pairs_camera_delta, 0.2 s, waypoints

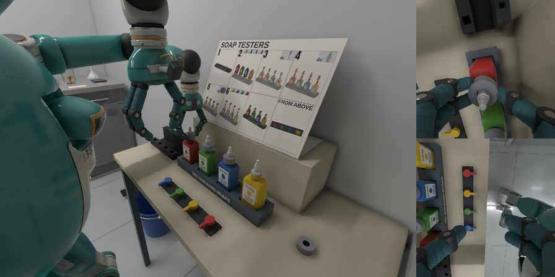R -100 -25 396, 0 90 44, -70 31 -64, 49, tips 0 -33 145, 12 32 147, -12 32 146. L -61 -19 679, -1 89 45, 89 -19 41, 26, tips 0 21 145, 12 -23 146, -12 -22 146. Base. Camera 427, 0 -90 -44

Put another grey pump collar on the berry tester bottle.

R: position x=+0 y=+0 z=+0 grip=+1 thumb thumb_x=+0 thumb_y=+0 thumb_z=+0 index index_x=+0 index_y=+0 index_z=+0 middle middle_x=+0 middle_y=+0 middle_z=+0 | L: position x=-1 y=+2 z=+0 rotation rx=+0.4 ry=+26.6 rz=+12.7 grip=-15 thumb thumb_x=+0 thumb_y=-23 thumb_z=-9 index index_x=+0 index_y=+22 index_z=-8 middle middle_x=+0 middle_y=+18 middle_z=-6 | base forward=+0 left=+0 turn_left=+0.0
